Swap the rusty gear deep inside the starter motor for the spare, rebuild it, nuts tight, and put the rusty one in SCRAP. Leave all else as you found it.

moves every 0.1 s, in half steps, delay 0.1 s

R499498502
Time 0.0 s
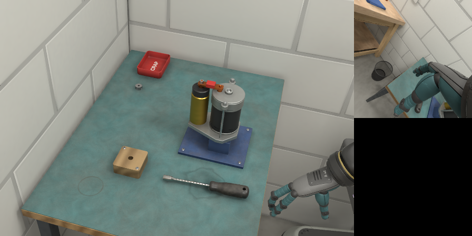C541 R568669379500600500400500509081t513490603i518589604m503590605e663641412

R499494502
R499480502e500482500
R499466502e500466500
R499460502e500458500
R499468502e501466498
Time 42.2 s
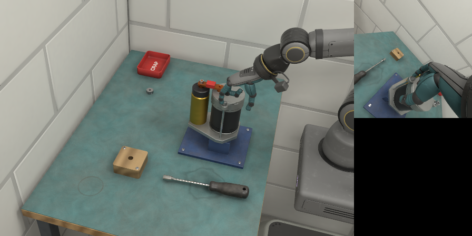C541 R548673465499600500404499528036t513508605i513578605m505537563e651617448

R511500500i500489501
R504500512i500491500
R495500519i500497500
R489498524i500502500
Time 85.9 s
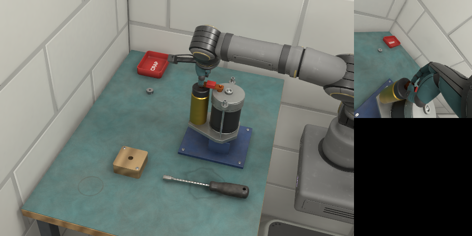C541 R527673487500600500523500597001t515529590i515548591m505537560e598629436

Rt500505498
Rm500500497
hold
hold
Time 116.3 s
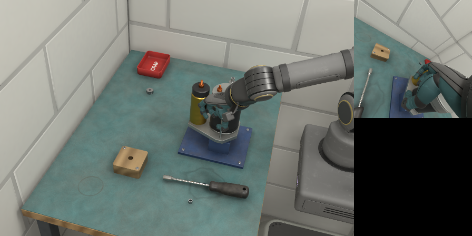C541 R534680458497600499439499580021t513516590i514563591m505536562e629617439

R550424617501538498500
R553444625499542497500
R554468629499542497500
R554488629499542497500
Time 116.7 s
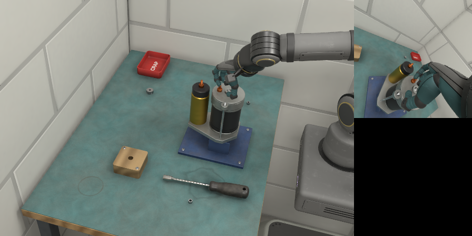C541 R541669476498600500457500590021t513516590i514563591m505536562e633616442

R546508611501536498500
R535524582501528498500
R521528551501518498500
hold
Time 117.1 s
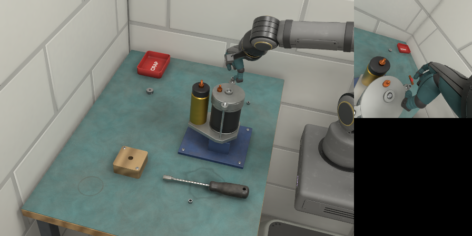C541 R548670492499600499475501597021t513516590i514563591m505536562e632616442

hold
R500504504
hold
hold
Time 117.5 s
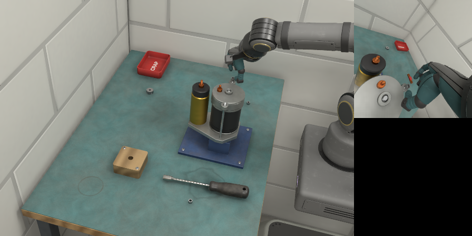C541 R549672495500600499477500597021t513516590i514563591m505536562e631616443

hold
R499514502500498500500t501505500i500495500
R500528500
R500528500500496500500
Ri500495500
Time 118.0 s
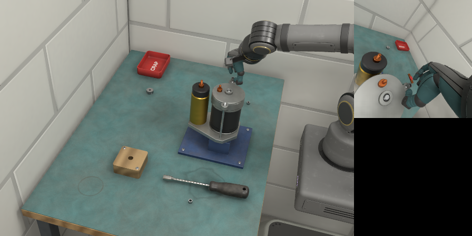C541 R549675494500600500477500597015t514520590i514559591m505536562e631616443

hold
R499502502t500502500i500496500
Rt500502500i500495500
Rt500503500
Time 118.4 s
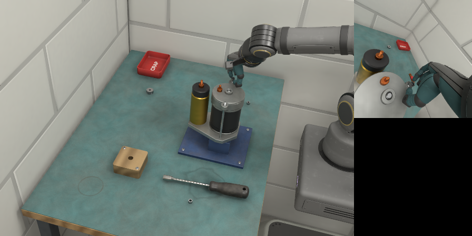C541 R549676494500600500476500597011t514522590i515555591m505536562e631616443

Rt500503500i500495500
Rt500503500i500495500
Rt500503500
Rt500503500i500495500
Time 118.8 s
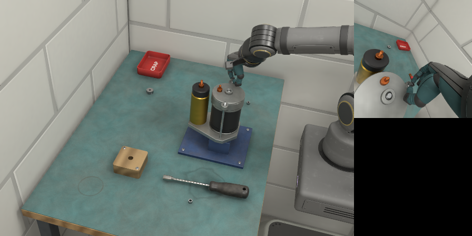C541 R549676494500600500476500597005t514525591i515549592m505536562e631616443

Rt500503500i500499500
Rt500503500i500501500
Rt500502500
Rt501501499i501496499
Rt500503498i501493497m500500498
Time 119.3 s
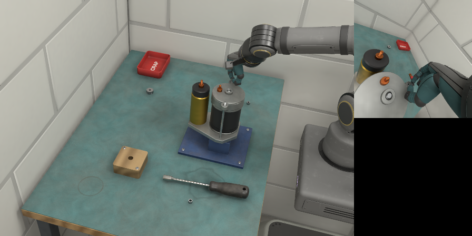C541 R549676494500600500476500597002t514528591i515549592m505536562e631616443

Rt501504497i502492496m500500497
Ri501493496
Rt500505498i501493497m500500497
Rm500500497
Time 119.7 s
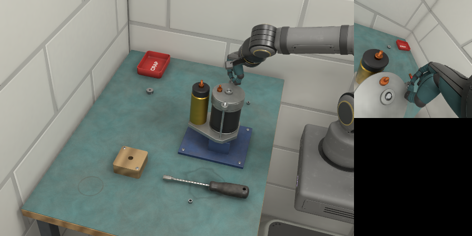C541 R549676495500600500476500597001t515529590i516547592m505536560e631616443

hold
Rt501505498m500500497
R500496500
R500490500
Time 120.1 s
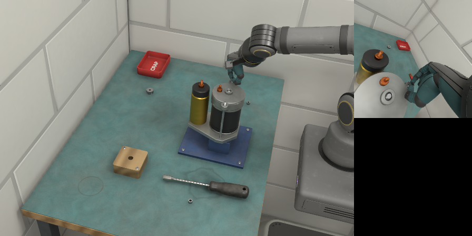C541 R549676495500600500476500597001t515529590i515547592m505536556e631616443

R500482500i501493496m500500498
R500478500
R497472507
R495466519m500501499
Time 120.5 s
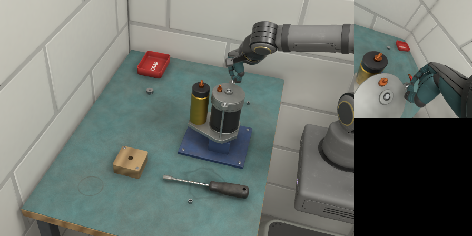C541 R549674494500600500476500597001t515528590i515547592m505536554e631616443

R487476540
R482494566502500501500
R474524586e460484560
R471554600e453482585
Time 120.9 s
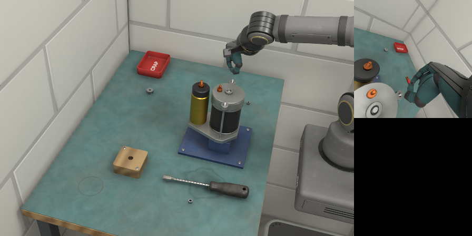C541 R548671501500600500476500597001t515528590i515547592m505537553e630615446

R471574600503500499500e460482622
R473580595502500501500e480490678
R472580592e491508706
R469582593e487528700
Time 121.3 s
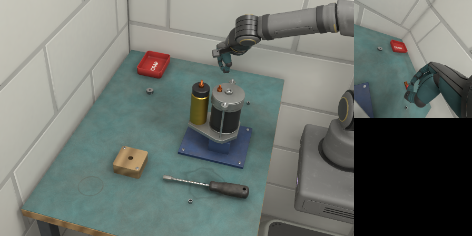C541 R544681516502600501476500597001t515528590i515546592m505537553e623612463

R466592596e471546668
R467600599e459556636
R469604599504500501500e456562612
R470602602
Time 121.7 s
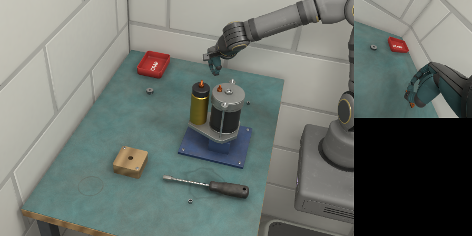C541 R539695531500600501476499597001t515528590i515546592m505537553e620617492

R470602602
R470600602
R473598595502498501500
R479592578
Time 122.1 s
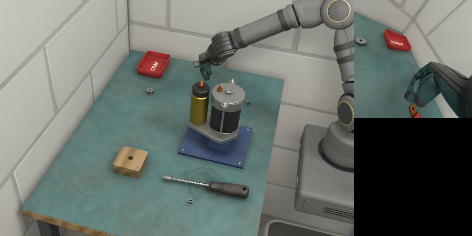C541 R534710546499600501476498597001t515528590i515546592m505537553e613628506

R486580555
R492560533e481540527
R496540516
R500522506502500501500
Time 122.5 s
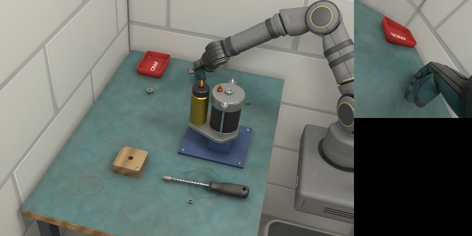C541 R531722555499600502476498597001t515528590i515546592m505537553e608637513

hold
hold
hold
R500500500
hold
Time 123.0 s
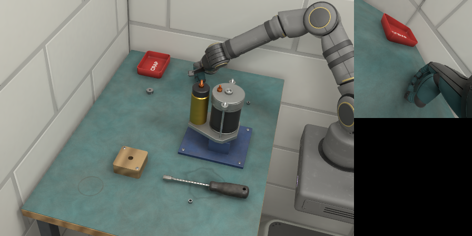C541 R532724555499600503476497597001t515528590i516546591m505537553e607638514

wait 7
Rt500503499i501496499
Rt500501500i500499500
Rt500499500i500501500
Rt500498500i500502500
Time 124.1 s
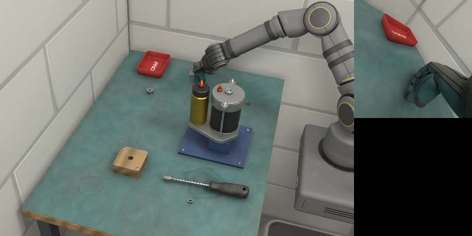C541 R532724555499600503476497597002t515527590i516546592m505537553e607638514

Rt500498500i500503500
Rt500497500i499503500
Rt499492501i498511500m500499503
Rt498485500i497518499m500500505
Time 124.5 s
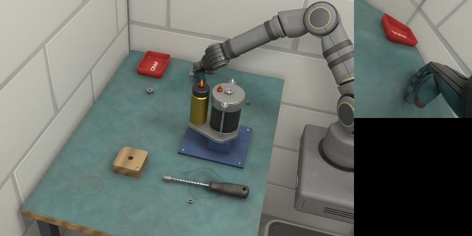C541 R532724555499600503476497597005t515525590i515549591m505537553e607638514

Rt498479500i497525498m500499506
Rt498481500i498515499m500500505
Rt500486500i499505501m500500504
Ri500498501m500500503
